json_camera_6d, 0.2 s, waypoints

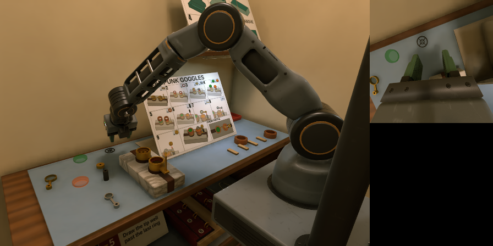R -231 40 823, -28 53 80, 87 -21 44, 46. Base. Camera 1291, 3 -93 -36
{"arm": {"position": [-0.231, 0.040, 0.823], "rotation": [-0.398, -0.824, 0.403, 0.875, -0.208, 0.438], "gripper": 0.046}, "base": [0.000, 0.000, 0.000]}

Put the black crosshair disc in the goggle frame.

{"arm": {"position": [-0.270, 0.050, 0.858], "rotation": [-0.530, -0.767, 0.361, 0.756, -0.235, 0.611], "gripper": 0.046}, "base": [0.000, 0.000, 0.000]}
